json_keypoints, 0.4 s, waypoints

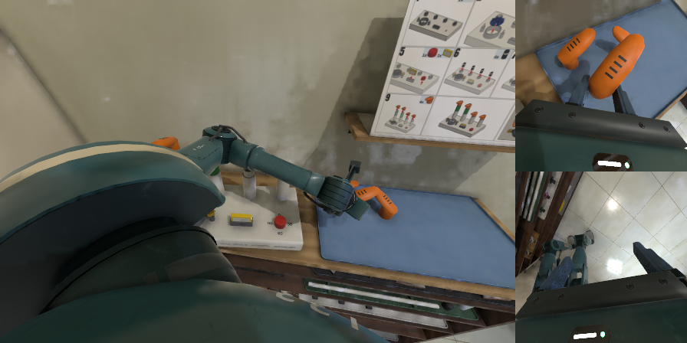R 282 -361 257, 0 0 -100, 0 -100 0, 110. L 524 147 94, 71 -3 -70, -4 -100 0, 41. Base. Head 49 41. Camera 84 64 529, 49 57 -66, 76 -65 0
{"right": {"points": [282.5, -361.6, 377.1, 282.5, -296.5, 257.1, 282.4, -426.5, 257.0]}, "left": {"points": [439.1, 150.7, 178.7, 523.1, 116.8, 94.3, 525.8, 177.9, 94.5]}, "base": [0.0, 0.0, 0.000], "head": [0.862, 0.720]}

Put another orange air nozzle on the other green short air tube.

{"right": {"points": [282.3, -361.5, 377.0, 282.3, -296.5, 257.1, 282.2, -426.5, 257.0]}, "left": {"points": [384.6, 196.6, 310.9, 434.7, 142.5, 212.6, 457.9, 190.0, 212.5]}, "base": [0.0, 0.1, 0.000], "head": [0.860, 0.720]}
